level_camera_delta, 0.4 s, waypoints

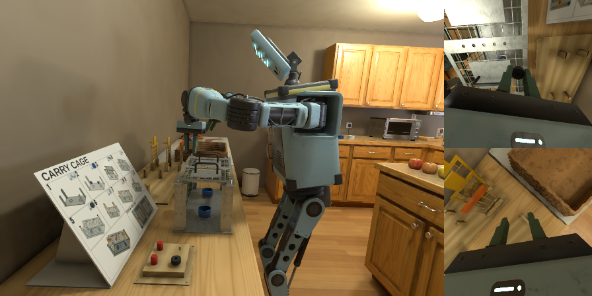R -77 151 1535, -42 87 28, 56 0 83, 40. L -122 189 983, 0 100 0, -96 0 28, 23. Base. Camera 1270, 1 17 98, 100 -5 0

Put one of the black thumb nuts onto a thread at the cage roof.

L494510600501478500477 B500500500
